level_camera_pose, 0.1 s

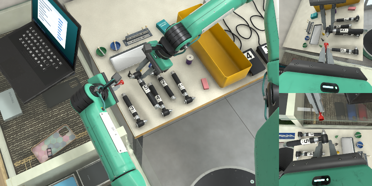R 15 995 635, -57 81 -15, -54 -22 81, 23. L -79 972 564, 35 69 63, 45 46 -76, 4. Camera 1137, 1 88 48, 100 -1 0
R504749409443581485446478581023 L480743391535569563545546424004

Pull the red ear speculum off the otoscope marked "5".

R504749409444582485447479582000 L480743391535569563545546424000
